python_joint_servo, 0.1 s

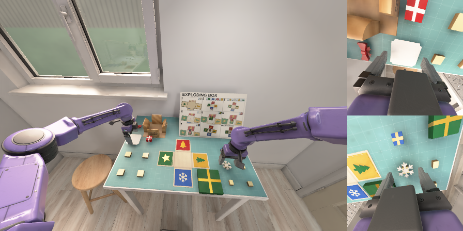R joints 142 17 8 112 -22 -41 34, 468 -257 48, 0 0 -100, 0 -100 0, 69. L joints 101 42 63 72 -50 -88 -37, 605 304 47, 0 0 -100, -100 -1 0, 94. Torso joints 668. Base. Camera 135 6 625, 77 6 -64, 7 -100 0
right.servo_j([2.477, 0.296, 0.139, 1.947, -0.392, -0.715, 0.599])
right.gripper.move(0.069)
left.servo_j([1.754, 0.730, 1.095, 1.253, -0.877, -1.529, -0.654])
left.gripper.move(0.094)
torso.move(0.668)
base.move(0.000, 0.000, 0.000)

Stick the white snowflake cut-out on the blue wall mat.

right.servo_j([2.447, 0.294, 0.136, 1.942, -0.411, -0.686, 0.589])
left.servo_j([1.753, 0.729, 1.095, 1.251, -0.877, -1.529, -0.655])
